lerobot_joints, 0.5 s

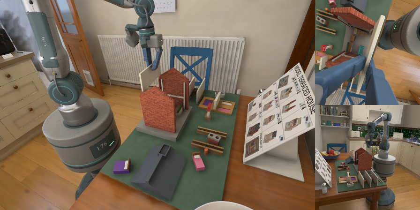R joints -44 -1 116 0 65 -56, 314 268 1046, 0 -1 -100, -99 -16 1, 7. Torso joints 87. Base. Camera 774 -278 1341, -52 63 -57, 81 58 -9
{"j1.pos": -43.5, "j2.pos": -0.6, "j3.pos": 116.0, "j4.pos": -0.2, "j5.pos": 65.0, "j6.pos": -55.6, "grip.pos": 8, "t1.pos": 87.4, "forward.pos": 0.0, "left.pos": 0.0, "turn_left.pos": 0.0}

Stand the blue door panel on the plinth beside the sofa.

{"j1.pos": -43.5, "j2.pos": -0.2, "j3.pos": 117.1, "j4.pos": -0.2, "j5.pos": 63.5, "j6.pos": -55.6, "grip.pos": 1, "t1.pos": 87.5, "forward.pos": 0.0, "left.pos": 0.0, "turn_left.pos": 0.0}
